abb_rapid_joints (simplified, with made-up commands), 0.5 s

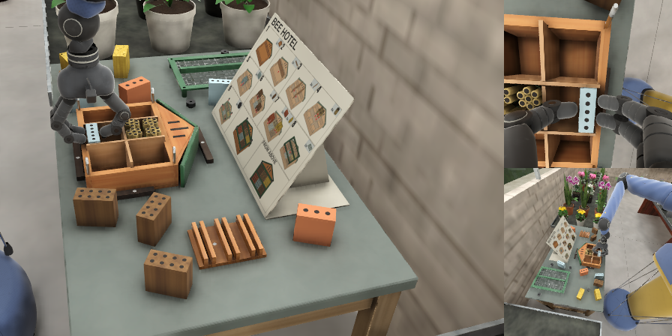R joints 86 65 -121 128 -63 -22 -22, 469 -378 65, -1 -1 -100, -99 16 0, 29, tips 0 -27 158, 15 24 160, -15 24 160. Torso joints 898. Base. Camera 282 -1409 754, 40 69 -60, 89 -45 7
MoveAbsJ [86.0,65.0,-121.3,128.5,-63.1,-22.5,-22.1], v10, fine, tool0;
g_MoveTo 28.8;
Set_thumb [0.0,-27.3,158.1];
Set_index [15.2,23.9,159.9];
Set_middle [-15.2,23.9,160.2];
Set_torso [898.4];
Set_base [0.0,0.0,0.0];

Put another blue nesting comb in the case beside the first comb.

MoveAbsJ [90.2,60.5,-117.2,125.8,-68.1,-15.6,-3.3], v200, fine, tool0;
g_MoveTo 33.9;
Set_thumb [0.0,-29.6,158.1];
Set_index [15.2,27.4,159.9];
Set_middle [-15.2,27.4,160.2];
Set_torso [900.5];
